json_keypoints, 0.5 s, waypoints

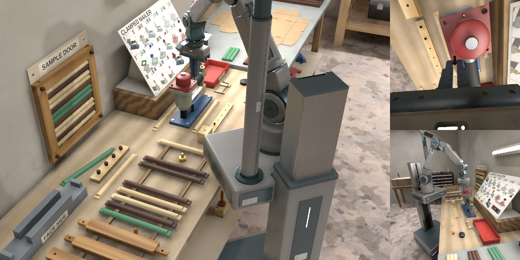R 497 142 214, 0 0 -100, 78 63 0, 7. Base. Camera -1114 654 1179, 77 -24 -59, -31 -95 -1
{"arm": {"points": [497.3, 141.7, 334.0, 486.9, 133.1, 214.0, 508.0, 150.0, 214.0]}, "base": [0.0, 0.0, 0.000]}

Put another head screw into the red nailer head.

{"arm": {"points": [497.7, 139.9, 329.8, 490.2, 133.5, 209.7, 505.8, 146.0, 209.8]}, "base": [-0.1, 0.0, 0.000]}
